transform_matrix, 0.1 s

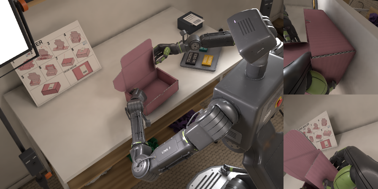R 576 -87 954, 10 92 -37, 99 -11 0, 30, tips 15 24 124, 21 69 125, 4 69 125, -13 69 121, -27 71 109. L 554 110 827, 73 -1 -68, 1 100 0, 4, tips 13 -35 123, 20 -54 124, 5 -55 123, -12 -56 121, -28 -54 109. Base. Camera -294 837 2017, 51 -48 -72, -74 -67 -9
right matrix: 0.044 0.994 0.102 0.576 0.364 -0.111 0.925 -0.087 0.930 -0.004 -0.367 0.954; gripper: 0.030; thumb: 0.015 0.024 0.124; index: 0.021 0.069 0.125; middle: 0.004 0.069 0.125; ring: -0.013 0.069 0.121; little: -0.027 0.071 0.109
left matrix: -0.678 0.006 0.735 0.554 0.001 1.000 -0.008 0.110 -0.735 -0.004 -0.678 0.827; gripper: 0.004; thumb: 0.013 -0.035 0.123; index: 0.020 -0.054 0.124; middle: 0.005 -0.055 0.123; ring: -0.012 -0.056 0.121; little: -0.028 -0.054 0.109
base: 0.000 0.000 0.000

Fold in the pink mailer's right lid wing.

right matrix: 0.045 0.994 0.102 0.575 0.364 -0.112 0.925 -0.092 0.930 -0.004 -0.367 0.953; gripper: 0.041; thumb: 0.016 0.015 0.124; index: 0.021 0.073 0.125; middle: 0.004 0.073 0.125; ring: -0.013 0.073 0.122; little: -0.027 0.075 0.109
left matrix: -0.690 0.005 0.724 0.553 0.005 1.000 -0.002 0.111 -0.724 0.002 -0.690 0.815; gripper: 0.000; thumb: 0.019 -0.061 0.112; index: 0.020 -0.041 0.119; middle: 0.005 -0.052 0.122; ring: -0.011 -0.054 0.120; little: -0.027 -0.052 0.109
